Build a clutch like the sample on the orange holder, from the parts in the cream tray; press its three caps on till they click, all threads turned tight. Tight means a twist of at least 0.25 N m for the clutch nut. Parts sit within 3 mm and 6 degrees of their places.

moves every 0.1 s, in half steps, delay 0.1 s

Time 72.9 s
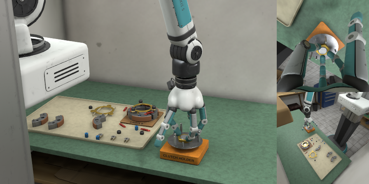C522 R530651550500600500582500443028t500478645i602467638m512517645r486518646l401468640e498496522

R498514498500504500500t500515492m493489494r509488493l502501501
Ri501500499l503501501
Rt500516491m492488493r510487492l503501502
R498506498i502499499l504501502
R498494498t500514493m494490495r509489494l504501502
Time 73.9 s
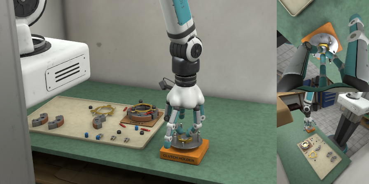C522 R530649550500600500598500478012t500487641i599468640m509512642r491512642l410471644e497494521

R500512498500472500500i511496491l482494488
R498512498i505498496l493498494
R496508497500500502500m502503501
R496508497500500502500r499503502
Rm503503502l496499497
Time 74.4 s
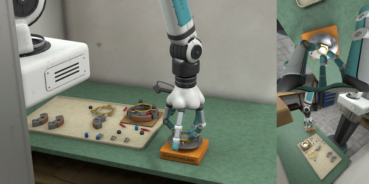C522 R530650550501600500600499499028t500477646i613463629m512517645r486517645l390464632e497495522

Rm503504502r499504502l497499498
Rt500503500m500500502r501501502l497499497
Rt500504501m499499502r502499502
Rt500504500
Rt500501500m500500501r501500501
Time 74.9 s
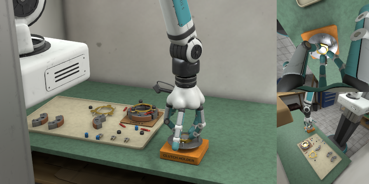C522 R531650550501600500600499499024t500479647i613463629m512516646r487516646l389464631e497495522

R495510495t500508495i499500501m497495497r504496497l500500499
Rt500516491i496501504m493490494r508491494l503501502
R497512495t500517490i493503506m492489493r508490493l506502505
R499512496i493503506l506502504
R499514496500516500500t500516491i494502505r507491494l504501503
R499516496500546500500i494502505l502500501
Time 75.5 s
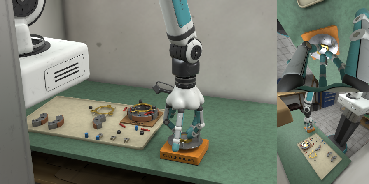C522 R530650550500600500600500499018t500481645i607466635m509512644r490513644l397467638e497496522

R499516496500562500500t500517491i494502504m493491494
R499514496500562500500
R499514494500554502500i497501502l498499498
R497514493500548502500i495501503l497499498
R497514493500536500500i494502503
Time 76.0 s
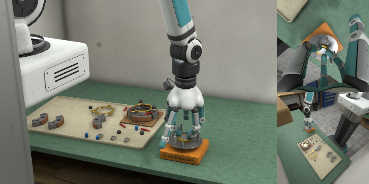C522 R530650551500600500589500454018t500482645i599468640m512509644r493517644l404468642e498496522

Rt500516491i496501502m490495495
R497514493500506500500t500515491i497501502m490496495
Ri496501502r502487495
hold
R497514493498486500500i498500501
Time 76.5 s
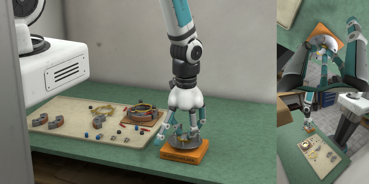C522 R530650551500600501581500441018t500482645i593470644m513508644r495518644l403468642e498496522

R497514493500458500500i499501500
R497514493500440502500
R497514493500440502500
R497514493500446500500
R497514493500452500500
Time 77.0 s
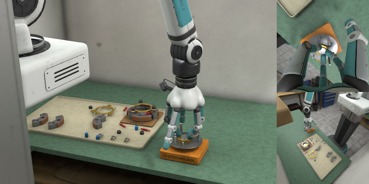C522 R530650551500600500597500476018t500482645i590471645m510511644r491515644l403468642e498496522

R497514493500466500500
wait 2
Rt500517491i499500501m495491494r508491494
hold
R499508494t500514492i501499499m496493495r507492495l496499497
R499496494t500503497i511496494m502501499r501500499l492498494
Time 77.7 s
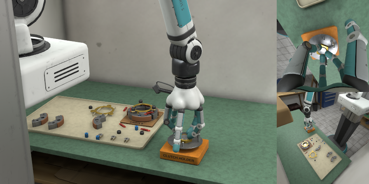C522 R530650551500600501600500500018t500482645i590471645m508513644r489514644l403468642e497496522

R499490494498506500500t500490500i517494489m509511502r494510502l487496489
R501488496500518500500t500485501i517494488m511513502r491513502
R498494498500534500500t500485503i512496491m510512503r491512503l491497492
R498498498500550500500i509497493
R500500500500554500500m502503501
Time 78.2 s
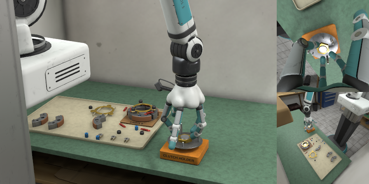C522 R530649550500600500599500486044t500469646i607465634m517524646r482524646l395466636e497494521

R500502498500546500500
R498504498500538500500
R498504498500534498500
R500504498500530498500
R498502498500524500500
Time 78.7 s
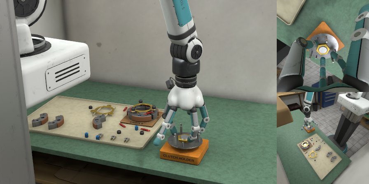C522 R530650550500600500584500446050t500467647i613463629m519527647r480527647l395466636e497495521

R500500500500518500500
R500498500500514500500
R500498498500510500500
hold
hold
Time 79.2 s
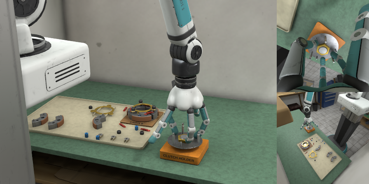C522 R530650550500600500574500433050t500467647i613463629m519527647r480527647l395466636e497495522

Rt500501499
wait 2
R498498500500470500500
R498498500500440500500
R498500498500438500500t500499501
R500500498502448500500
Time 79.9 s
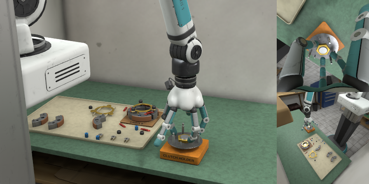C522 R530650550500600500590500456049t500468646i613463629m518526646r480527647l395466636e497495522

R500500498502462500500m502501500
R500498498500476500500
R498498498500486500500
R498498500500490500500
R498498498500492500500
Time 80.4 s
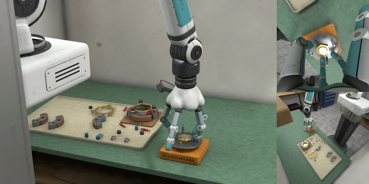C522 R530650550500600500598500483050t500467647i613463629m520527646r480527647l395466636e497495522

R500498498500494500500
R500500498500494500500
R498500500500494500500
hold
hold
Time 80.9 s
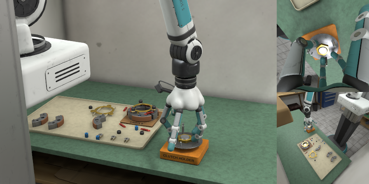C522 R530650550500600500599500489050t500467647i613463629m520527646r480527647l395466636e497495522

R500498498
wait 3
R498498498500496500500
R498498498500494500500
R500498498500494500500
R500498498500494500500
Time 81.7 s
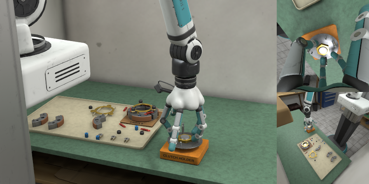C522 R530650550500600500600500492051t500467647i613463629m520527646r480526647l395466636e497495522

R500498498500492500500
R498498500500492500500r501501500
R500498500500494500500
R500498498500496500500
Rr502501500
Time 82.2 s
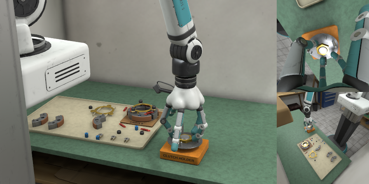C522 R530650550500600500600500498051t500467647i613463629m520527646r480526647l395466636e497495522

hold
hold
R498500500500496500500
R498500500500494500500
R500498498500494500500
R500498498502494500500
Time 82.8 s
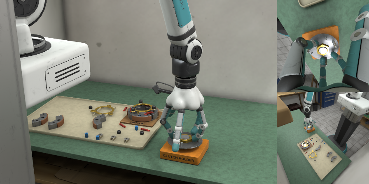C522 R530650550500600499600500501050t500467647i613463629m520527646r481527647l395466636e497495522

R500498500502494500500
R500498498500496500500
hold
hold
R498498500
hold
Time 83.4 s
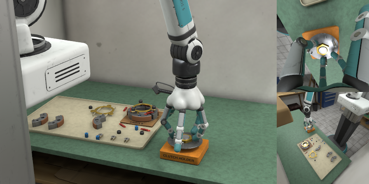C522 R530650550500600500600500504050t500467647i613463629m520527646r481526647l395466636e497495521

hold
hold
R500498498500532500500
R500498498500564500500
R498500498500570500500r499500500
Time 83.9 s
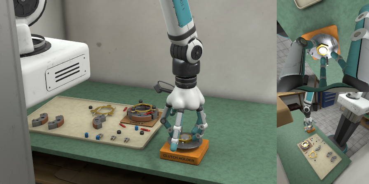C522 R530650550500600500599500487050t500467647i613463629m520527646r482527647l395466636e497495522

R498500498500564500500
R498500498500546500500m499502501
R500498498500530500500
R500498498500518500500
R500498498500508500500
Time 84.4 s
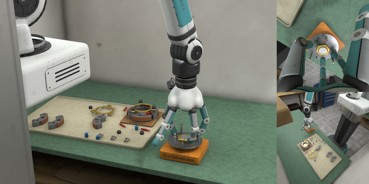C522 R530650550500600500583500445050t500467647i613463629m519527647r481527647l395466636e497495522

R498498498500506500500
hold
R500498500500504498500
R500498500500504498500
hold
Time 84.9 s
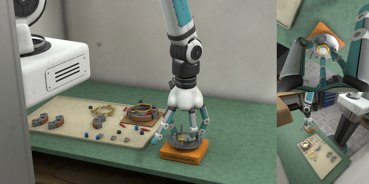C522 R530650550500600500580500440050t500467647i613463629m519527647r481527647l395466636e497495522

Rt500501499
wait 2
R498494498500492500500t500504500m498497500r502497500l493498493
R498490498500478500500t500507501m497496500r503496500
R498492498500458500500t500504501m497496500r503496500
R500498498500442500500t500505500m497495500r503495500
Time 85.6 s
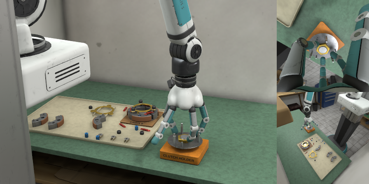C522 R530649550500600500585500447045t500471647i613463629m518525647r482525647l393465634e497494521

R500500498500436502500t500504500m497495500r503495500
R500500498500442502500t500504499m498498499r502498499
R498506498500466500500t500510496i498501502m495494497r505494497l498499498
R498512498t500502499i500501500m499499499r501499499l495498496
R498510498500498500500t500498501i500500499m500499501r500500501l496499496
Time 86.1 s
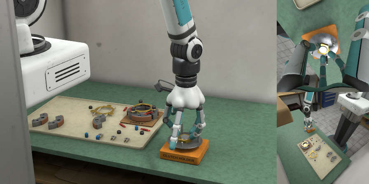C522 R530650550500600500600500493030t500478646i612463630m514520646r486519646l392465634e497495522

R496506497t500497501m501501501l496499496
Rt500501500i499500501m499499500r501499500l500500499
Rt500504498i497501503m498497498r503497498l506502505
Rt500506498i495502504m497496498r504496498
Rt500512494i494502505m493490495r508490494
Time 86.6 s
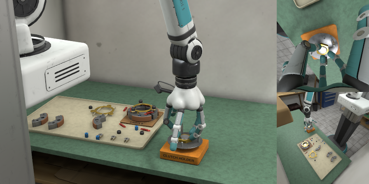C522 R530650550500600500600500494028t500479645i611464630m513519645r486519646l390464631e497496522

Rt500519489i494502505m489485491r512485490l506502505
Rt500520488i494502505l506502504
Ri494502504m489484490l506502504
R496510497i494502504l506502504
R496514497500506500500i493502504l507502504
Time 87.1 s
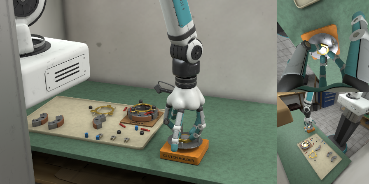C522 R530650550500600500600500494028t500480645i602467638m513519645r486519646l399467639e497496522

R496514497500530500500i493502504l507502504
R496514497500554502500i493502504l507502504
R496514497500560502500i494502503l506502503
R496514497500556500500i495502503
R496514497500550500500
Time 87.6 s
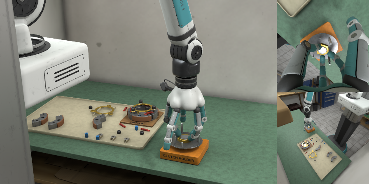C522 R530650550500600500593500464028t500480645i593470643m513519645r486519646l409470644e498496522

R496514497500542502500
R496514497502526502500
hold
hold
R496502499t500517490i499500500m491486492r511486491
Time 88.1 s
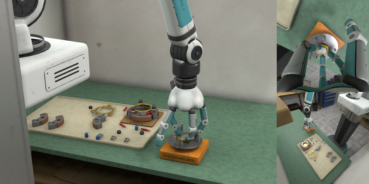C522 R530650550500600500578500438028t500480645i590471645m513519645r486519646l411471645e498496522

R496492499500496502500t500513493m493489494r509489494
R496490499500466500500t500510495m495491496r507492495
R496490497502436500500t500507496m496493496r506493496
R496492497502422500500t500501500m498495498r505495497
R498498500500424500500t500488506i520494488m504505504r497505504l481494489
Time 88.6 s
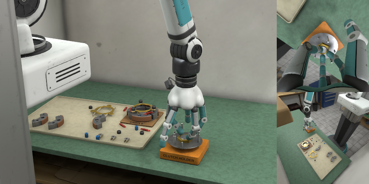C522 R530649550500600500592500460014t500489641i588471645m510514643r490514643l411471645e497494521

R500508500500452500500i519494488r496506504
R500514498i517495489r496505503l486495491
Ri511496491l491497492
R498510498t500497501m502503501r498503501l493498494
Rr498504501
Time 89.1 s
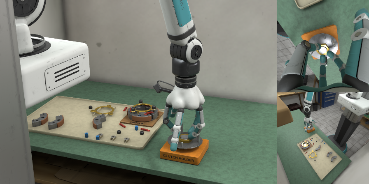C522 R530650550500600500600500495025t500479646i609465633m512517646r488517646l393465634e497495522

Rt500496502m503504502r498504502
Rt500498502m501502502r499502502
Rt500502502m499499502r501499502
Rm499498501
Rt500499500m500501500r500501500
Rt500509495i497501502m495493496r505494496l502500502
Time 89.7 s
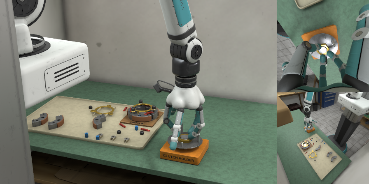C522 R530650550500600500600500495024t500480647i613463629m512516646r488516646l387463629e497495522

Rt500516491i494502505m491488493r509488493l505501504
R499510496t500519489i494502505m490486491r510486491l507502506
R497518495t500513493i494502505m493490494r508489494l506502505
R497530495500506500500i494502505m493491494r508490494l506502505
R497532495500530500500t500512493i494502505m494491494l506502505
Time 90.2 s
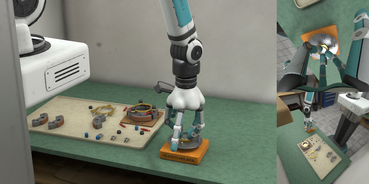C522 R530650550500600500600500495013t500486643i607465634m508511644r490513644l393465634e498496522

R496532497500554502500t500511494i494502504r507491495l506502505
R496532497500562502500i494502504m492492495l506502504
R498532500498560502500i494502504r504489495l502501502
R498532500498552502500t500512493i493502504m488493494
R498532502500544500500l502501501
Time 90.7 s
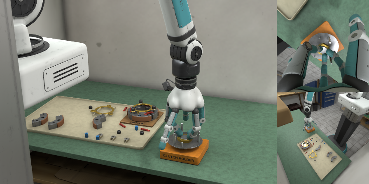C522 R530651550500600500589500455015t500486643i598468641m515509644r497515643l401468641e498496522

R498532500500528500500
R500530500498512502500t500511494i496501502m486495495
Rt500512494i496501502r499486495l503501502
hold
R500528500m488494495r501488495l503501501
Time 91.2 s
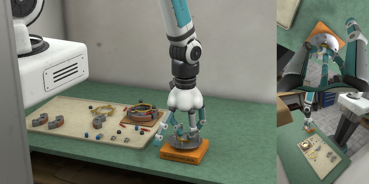C522 R530651550501600500579500439016t500486643i590470645m516507643r499517643l404469642e498496522

R500510500t500507497i505499497m490497497r499491497l497499498
R500492500500500502500t500497501i513496492m495504501r494498501l487496491
R500488500500470500500t500491503i517495490m499509503r490503503l484495489
R496492497500436500500t500489504i517495489m501511503r490504503l486495489
R496496497500422500500i512496490r492504503
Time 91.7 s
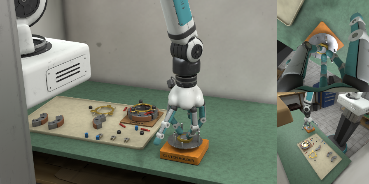C522 R530649550500600500588500453020t500482645i604466637m513513645r492516645l393465635e497495521

R498498498500426500500r496501501l496499496
R500506498500454500500
R500514498500484500500
R500510498l496499497
Rl496499496
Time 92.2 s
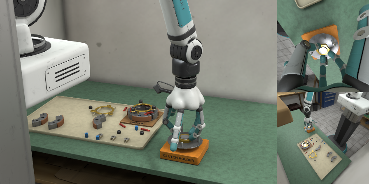C522 R530650550500600500600500496031t500477646i612463629m514519647r486519647l391465632e497495522

Rl497499497
Rr500501500
Rt500501500r501499500
R498506498t500505500r503496500
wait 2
Rt500507496i498501502m495493497r505493496l502500502
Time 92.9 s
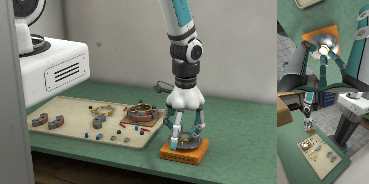C522 R530650550500600500600500495029t500479647i613463629m514519647r487518647l387464629e497495522

Rt500515491i496501504m490487493r509487492l506502505
R500510498t500520487i494502505m489484490r512484488
R498520498t500520488i494502505r512484489l506502505
R498532498500506500500t500522487i494502505m488485490l506502505
R498534498500530500500i494502505m488484489r513483488l506502505
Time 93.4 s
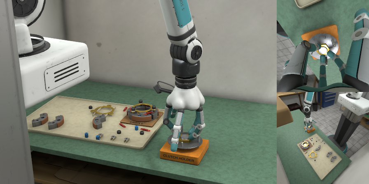C522 R530650550500600500600500495027t500478646i607465634m513517646r487517646l393466634e498496522

R498532498500556500500i494502504l506502504
R498532498500562500500t500523487i494502504l506502504
R498532498500558500500i494502504l507502504
R498532498498552500500i493502504l507502504
R498532500498542502500i493502504l506502504
